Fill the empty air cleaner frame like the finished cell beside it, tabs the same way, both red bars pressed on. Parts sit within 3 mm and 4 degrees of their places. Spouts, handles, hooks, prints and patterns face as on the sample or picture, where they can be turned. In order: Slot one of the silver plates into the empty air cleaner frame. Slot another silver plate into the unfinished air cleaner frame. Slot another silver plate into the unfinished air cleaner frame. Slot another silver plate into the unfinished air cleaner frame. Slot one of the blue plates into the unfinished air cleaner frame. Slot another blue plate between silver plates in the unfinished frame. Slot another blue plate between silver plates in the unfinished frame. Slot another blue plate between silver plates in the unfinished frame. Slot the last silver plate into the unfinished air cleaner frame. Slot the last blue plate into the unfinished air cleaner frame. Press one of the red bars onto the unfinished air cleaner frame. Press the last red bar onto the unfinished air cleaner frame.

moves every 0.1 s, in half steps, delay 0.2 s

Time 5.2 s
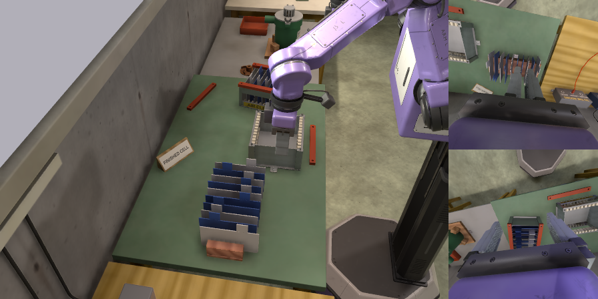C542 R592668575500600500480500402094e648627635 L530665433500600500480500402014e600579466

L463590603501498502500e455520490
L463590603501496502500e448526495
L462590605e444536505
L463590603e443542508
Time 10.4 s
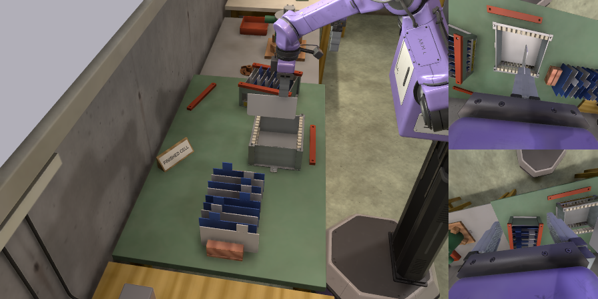C542 R592668575500600500480500402094e648627635 L545680518500600499483499402001e595582466

L530560548e468530523
L516556524e469526514
L507542508
L503526501
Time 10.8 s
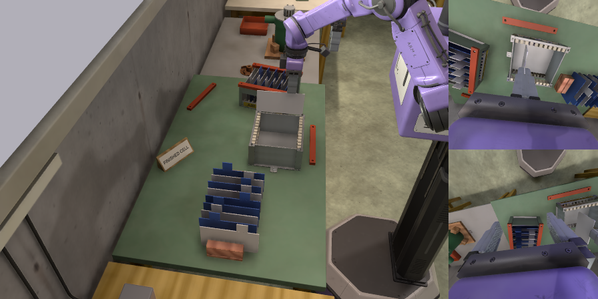C542 R592668575500600500480500402094e648627635 L551688529500600499483499402001e590586470

L500514500
hold
hold
hold
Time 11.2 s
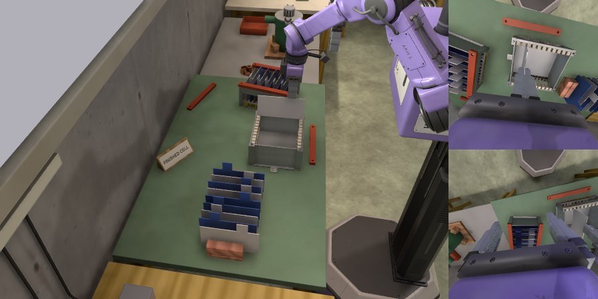C542 R592668575500600500480500402094e648627635 L552691529500600500483500402001e588588471

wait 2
L501512497
L501528497
L501550497
L499568498
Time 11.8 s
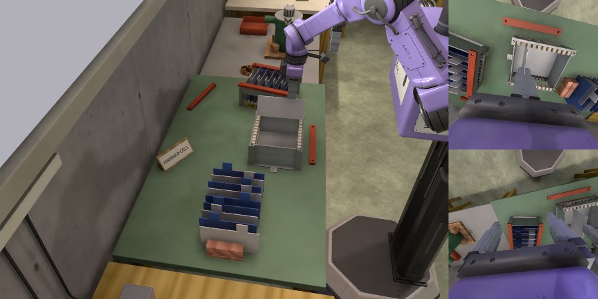C542 R592668575500600500480500402094e648627635 L552692529500600500483500402001e588588471

L502586499e462542517
L499594498e457550515
L502584499e456550509
L500564500e465542505
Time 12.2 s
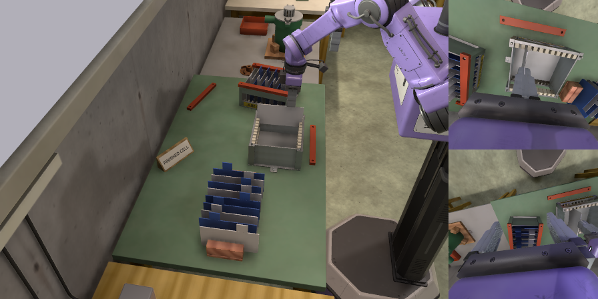C542 R592668575500600500480500402094e648627635 L552703528500600499483499402001e583594475

L500540500
L500524500
hold
hold
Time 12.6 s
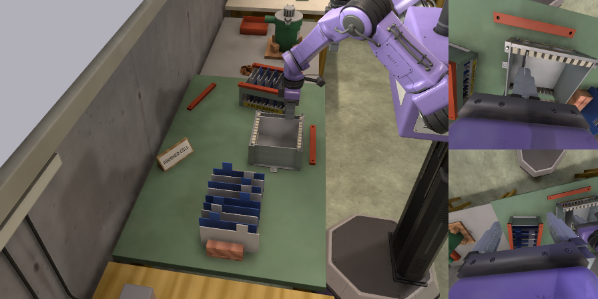C542 R591668575500600500480500402094e648627635 L552714528500600500483500402001e578600475

hold
L502502499500500500512
hold
hold
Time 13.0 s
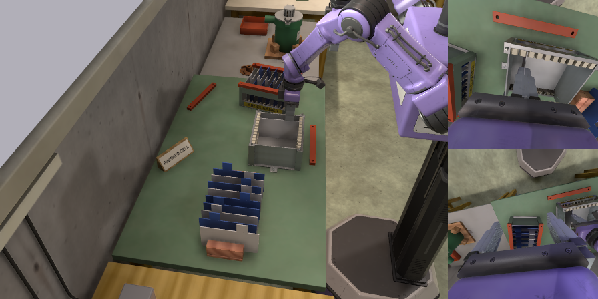C542 R592668575500600500480500402094e648627635 L552715528500600500483500402012e578600476

hold
L500496500
L500484500
L500464500
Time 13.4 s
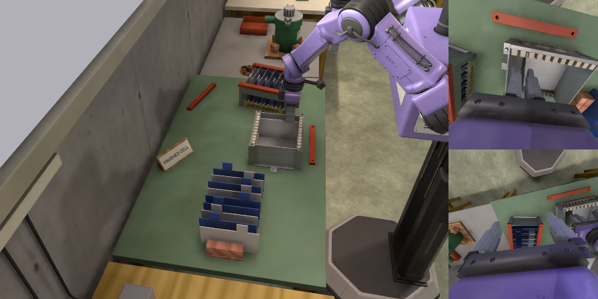C542 R592668575500600500480500402094e648627635 L552715528500600500483500402013e578600476

L499430496
L494404490
L482400466
L469416439
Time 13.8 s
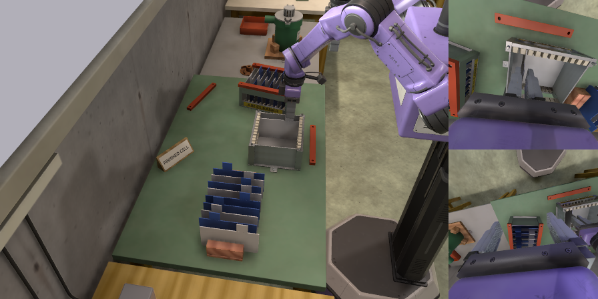C542 R591668575500600500480500402094e648627635 L551706528499600500483500402013e581595472

L453448409e494470414
L442474387
L436492377
L435498373
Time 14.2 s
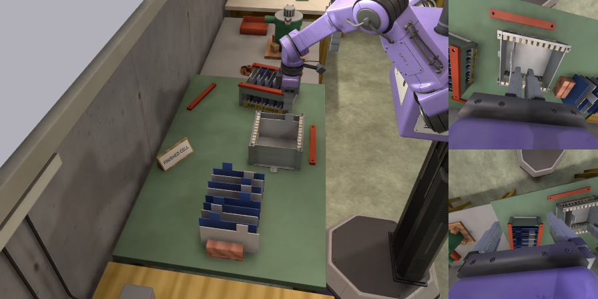C542 R592668575500600500480500402094e648627635 L547696519499600500483500402013e582590464

L435500373
L435500375e485506413
L435500373
L436502372
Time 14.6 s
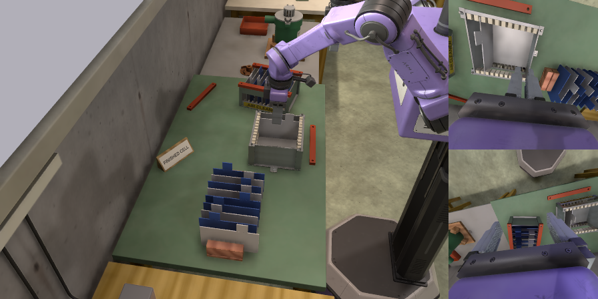C542 R591668575500600500480500402094e648627635 L536695498500600500483500402013e579589449

L436502372
L436502372
L436504377500498500500e493526428
L440514382e489534433
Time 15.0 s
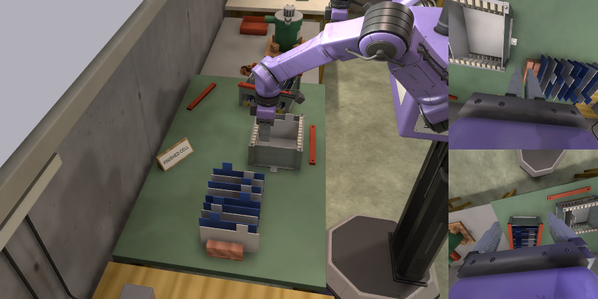C542 R591668575500600500480500402094e649627635 L524695476500600500483500402013e577591433

L452540405e481540452
L466564432e473542474
L481574462e470540495
L492570484498500501500e472534505
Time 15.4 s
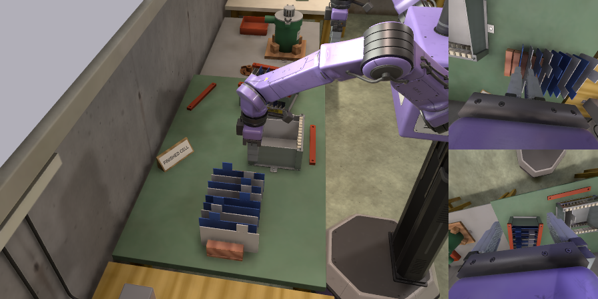C542 R592668575500600500480500402094e649627635 L515700459500600501483501401013e574597424

L496558495
L500546500
L500532500
L500520500
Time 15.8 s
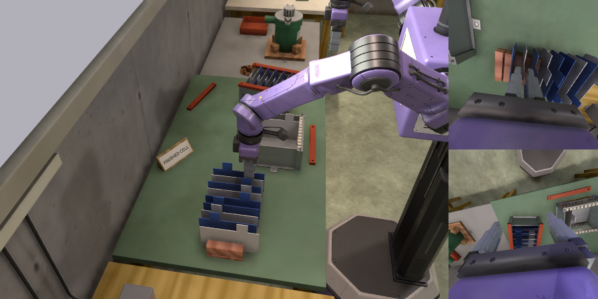C542 R591668575500600500480500402094e648627635 L514710457500600500483500401013e570602424

L500510500
hold
hold
hold
